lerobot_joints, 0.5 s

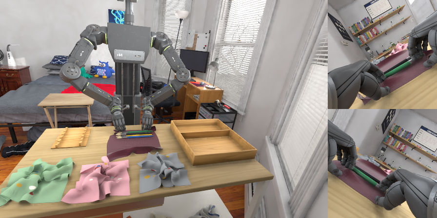R joints 45 28 -119 96 -38 -73 134, 411 -48 18, 45 24 -86, 89 0 46, 20, tips 13 25 103, 17 58 105, 3 58 105, -10 58 102, -23 60 92. L joints 45 30 -119 96 -39 -73 135, 411 64 18, 46 -24 -86, -88 0 -47, 19, tips 13 -25 104, 17 -57 105, 3 -57 105, -11 -57 102, -24 -59 92. Torso joints 858. Base. Camera 1273 -71 499, -89 26 -37, 25 96 8
{"right_j1.pos": 45.0, "right_j2.pos": 27.7, "right_j3.pos": -118.8, "right_j4.pos": 95.5, "right_j5.pos": -38.1, "right_j6.pos": -73.2, "right_j7.pos": 134.3, "right_grip.pos": 25, "right_thumb_x.pos": 12.6, "right_thumb_y.pos": 24.5, "right_thumb_z.pos": 103.4, "right_index_x.pos": 17.4, "right_index_y.pos": 57.6, "right_index_z.pos": 105.3, "right_middle_x.pos": 3.4, "right_middle_y.pos": 57.6, "right_middle_z.pos": 105.2, "right_ring_x.pos": -10.4, "right_ring_y.pos": 57.5, "right_ring_z.pos": 102.2, "right_little_x.pos": -23.0, "right_little_y.pos": 59.5, "right_little_z.pos": 91.6, "left_j1.pos": 45.1, "left_j2.pos": 29.8, "left_j3.pos": -119.1, "left_j4.pos": 96.4, "left_j5.pos": -39.2, "left_j6.pos": -73.1, "left_j7.pos": 135.1, "left_grip.pos": 23, "left_thumb_x.pos": 13.0, "left_thumb_y.pos": -25.4, "left_thumb_z.pos": 103.8, "left_index_x.pos": 17.2, "left_index_y.pos": -56.6, "left_index_z.pos": 105.5, "left_middle_x.pos": 3.2, "left_middle_y.pos": -56.9, "left_middle_z.pos": 105.0, "left_ring_x.pos": -10.6, "left_ring_y.pos": -57.3, "left_ring_z.pos": 102.3, "left_little_x.pos": -23.6, "left_little_y.pos": -58.8, "left_little_z.pos": 92.3, "t1.pos": 857.7, "forward.pos": 0.0, "left.pos": 0.0, "turn_left.pos": 0.0}

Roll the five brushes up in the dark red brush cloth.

{"right_j1.pos": 47.4, "right_j2.pos": 29.6, "right_j3.pos": -117.1, "right_j4.pos": 99.7, "right_j5.pos": -27.7, "right_j6.pos": -68.1, "right_j7.pos": 130.2, "right_grip.pos": 100, "right_thumb_x.pos": 13.9, "right_thumb_y.pos": -26.2, "right_thumb_z.pos": 95.9, "right_index_x.pos": 17.4, "right_index_y.pos": 82.5, "right_index_z.pos": 105.5, "right_middle_x.pos": 3.4, "right_middle_y.pos": 82.7, "right_middle_z.pos": 105.4, "right_ring_x.pos": -10.4, "right_ring_y.pos": 82.0, "right_ring_z.pos": 102.3, "right_little_x.pos": -23.3, "right_little_y.pos": 83.0, "right_little_z.pos": 89.1, "left_j1.pos": 47.6, "left_j2.pos": 31.7, "left_j3.pos": -117.5, "left_j4.pos": 100.5, "left_j5.pos": -28.8, "left_j6.pos": -67.8, "left_j7.pos": 131.0, "left_grip.pos": 100, "left_thumb_x.pos": 13.6, "left_thumb_y.pos": 24.5, "left_thumb_z.pos": 97.0, "left_index_x.pos": 17.2, "left_index_y.pos": -82.1, "left_index_z.pos": 105.7, "left_middle_x.pos": 3.2, "left_middle_y.pos": -82.4, "left_middle_z.pos": 105.2, "left_ring_x.pos": -10.6, "left_ring_y.pos": -82.6, "left_ring_z.pos": 102.3, "left_little_x.pos": -22.9, "left_little_y.pos": -82.6, "left_little_z.pos": 88.7, "t1.pos": 856.8, "forward.pos": -0.1, "left.pos": 0.0, "turn_left.pos": 0.0}
